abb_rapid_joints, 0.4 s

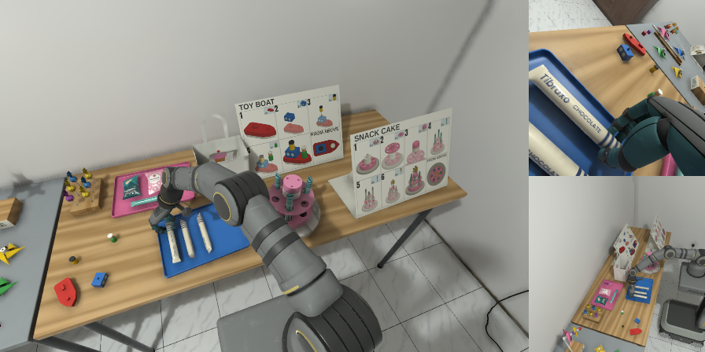R joints -16 70 14 57 20 47 -87, 523 289 32, 1 -14 -99, -7 99 -14, 16, tips 13 24 105, 18 52 105, 3 53 105. Torso joints 564. Base. Camera 15 134 774, 63 -22 -75, -33 -94 0
MoveAbsJ [-16.1,69.7,14.3,57.3,19.9,47.0,-86.6], vmax, fine, tool0;
g_MoveTo 16.0;
Set_thumb [12.7,24.0,104.9];
Set_index [18.1,52.5,105.4];
Set_middle [3.1,52.7,105.4];
Set_torso [564.3];
Set_base [0.0,0.0,0.0];

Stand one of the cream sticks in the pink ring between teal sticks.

MoveAbsJ [-23.2,54.8,2.3,65.5,12.4,55.1,-69.0], vmax, fine, tool0;
g_MoveTo 1.0;
Set_thumb [12.7,29.6,103.8];
Set_index [17.9,49.1,104.6];
Set_middle [3.2,50.3,104.7];
Set_base [0.0,-0.1,0.0];
